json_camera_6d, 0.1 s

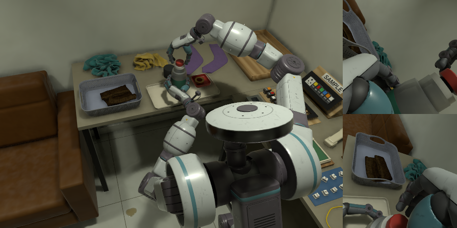R 45 -293 1436, -2 68 74, -98 -17 14, 53, tips 21 21 153, 30 95 154, 6 94 154. L 43 -201 1516, 13 -73 68, 99 12 -6, 78, tips 26 -10 154, 31 -108 155, 6 -108 154. Base. Camera 1890, 2 -68 -73
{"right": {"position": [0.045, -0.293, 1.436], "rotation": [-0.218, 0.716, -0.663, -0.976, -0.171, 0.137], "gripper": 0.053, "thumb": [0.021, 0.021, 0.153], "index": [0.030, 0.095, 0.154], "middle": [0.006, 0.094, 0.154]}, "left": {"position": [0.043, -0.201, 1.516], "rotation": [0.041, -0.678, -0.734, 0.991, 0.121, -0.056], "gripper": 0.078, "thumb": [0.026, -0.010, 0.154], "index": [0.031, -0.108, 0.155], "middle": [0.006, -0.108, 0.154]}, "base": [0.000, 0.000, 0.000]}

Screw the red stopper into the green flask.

{"right": {"position": [0.044, -0.291, 1.438], "rotation": [0.196, 0.718, -0.668, -0.980, 0.128, -0.151], "gripper": 0.049, "thumb": [0.021, 0.024, 0.153], "index": [0.030, 0.092, 0.154], "middle": [0.006, 0.091, 0.154]}, "left": {"position": [0.042, -0.197, 1.522], "rotation": [0.030, -0.685, -0.728, 0.992, 0.112, -0.065], "gripper": 0.063, "thumb": [0.026, -0.060, 0.143], "index": [0.029, -0.076, 0.151], "middle": [0.006, -0.090, 0.152]}, "base": [0.000, 0.000, 0.000]}
